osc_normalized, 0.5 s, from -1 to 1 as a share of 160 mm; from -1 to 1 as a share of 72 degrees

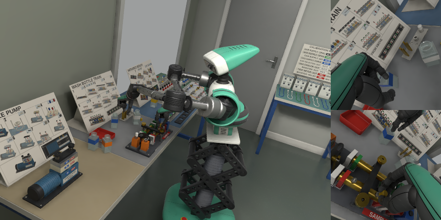R 356 76 106, -1 0 -100, 96 -28 -1, 4, tips 15 36 124, 24 54 125, 6 56 125, -10 43 56, -22 41 51. L 581 63 137, 1 0 -100, -70 71 -1, 13, tips 15 -27 124, 15 -67 125, 6 -43 74, -10 -40 66, -22 -39 59. Base. Camera 255 1543 882, 5 -91 -42, -98 -14 17

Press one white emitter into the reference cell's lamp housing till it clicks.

[0.018, 0.007, -0.071, 0.003, 0.002, 0.000, 1.00, 0.000, 0.000, 0.000, 0.000, 0.000, 0.000, 0.000, 0.000, 0.000, 0.000, 0.000, 0.000, 0.000, 0.000, 0.000, 0.000, 0.000, 0.000, 0.000, 0.000, 0.000, 0.72, 0.000, 0.000, 0.000, 0.000, 0.000, 0.000, 0.000, 0.000, 0.000, 0.000, 0.000, 0.000, 0.000, 0.000, 0.000, 0.000, 0.000, 0.000]
